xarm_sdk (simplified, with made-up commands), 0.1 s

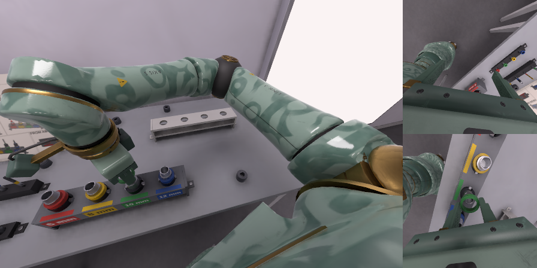R 392 18 1019, 13 4 -99, 95 27 14, 41. L 312 402 1113, 0 1 -100, 98 19 0, 110. Base. Head -34 46. Camera 159 -45 1311, 58 -39 -72, -56 -83 0
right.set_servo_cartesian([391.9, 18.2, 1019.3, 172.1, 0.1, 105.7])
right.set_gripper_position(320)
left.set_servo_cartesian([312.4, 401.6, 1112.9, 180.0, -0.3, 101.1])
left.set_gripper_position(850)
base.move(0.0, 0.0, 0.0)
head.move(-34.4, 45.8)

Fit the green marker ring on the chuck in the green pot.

right.set_servo_cartesian([391.9, 17.6, 1012.9, 172.1, 0.1, 105.7])
right.set_gripper_position(244)
left.set_servo_cartesian([312.5, 401.2, 1113.0, 180.0, -0.3, 101.1])
base.move(-0.1, -0.1, 0.0)
